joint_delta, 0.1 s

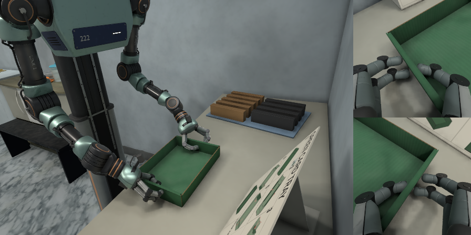R joints -16 0 87 51 -32 8, 458 -140 23, 69 42 -59, 64 -74 23, 15, tips 0 -16 128, 12 24 132, -12 9 128. L joints -23 -5 92 43 -22 17, 430 144 23, 77 -28 -57, -47 -85 -22, 16, tips 0 16 128, 12 -24 132, -12 -11 128. Torso joints 876. Base. Camera 876 -508 547, -59 68 -43, 78 62 -9

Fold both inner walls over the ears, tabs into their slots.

R511518451614498380485t500507497i500486495m500499500 L509518462611505377485t500494497i500514495m500500500 T498
